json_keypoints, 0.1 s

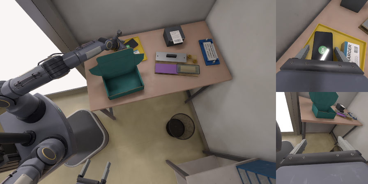R 253 -360 134, 70 56 -45, 71 -59 39, 110. L 801 173 20, 71 3 -71, 5 -100 0, 87. Base. Camera 480 -382 891, 19 25 -95, 80 -60 0
{"right": {"points": [168.8, -426.3, 187.6, 206.6, -321.5, 108.7, 299.2, -397.7, 159.0]}, "left": {"points": [716.0, 169.2, 104.4, 803.2, 119.7, 19.5, 798.2, 226.6, 19.5]}, "base": [0.0, 0.0, 0.000]}

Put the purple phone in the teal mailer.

{"right": {"points": [168.8, -426.2, 187.6, 206.7, -321.5, 108.7, 299.2, -397.6, 159.1]}, "left": {"points": [716.4, 169.5, 103.9, 802.8, 130.4, 18.8, 798.8, 216.3, 18.7]}, "base": [0.0, -0.1, 0.000]}
